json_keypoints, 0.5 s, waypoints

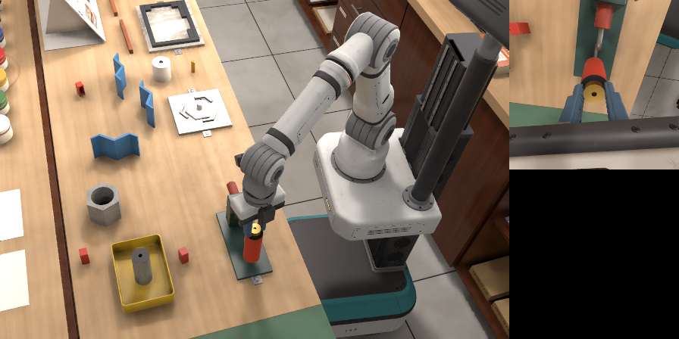R 439 337 151, 0 0 -100, -92 -39 0, 27. Camera 631 1062 1256, -15 -62 -77, -99 15 7
{"arm": {"points": [439.5, 337.5, 271.5, 460.8, 346.5, 151.4, 417.6, 328.3, 151.6]}}

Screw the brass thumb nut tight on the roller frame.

{"arm": {"points": [439.1, 338.2, 271.2, 446.7, 331.7, 151.2, 431.6, 345.0, 151.2]}}
